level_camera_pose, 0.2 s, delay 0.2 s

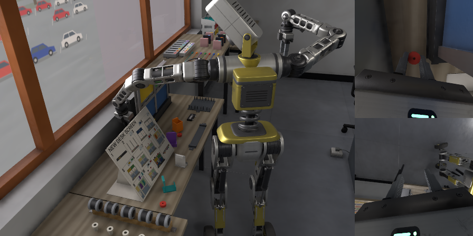R 592 618 1808, 0 100 0, 5 0 -100, 52. L -334 996 1655, 14 97 21, 84 0 -55, 27. Base. Camera 1055, -2 50 87, 100 4 0
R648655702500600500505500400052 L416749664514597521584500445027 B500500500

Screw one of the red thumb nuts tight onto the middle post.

L417748664514597521584500445020
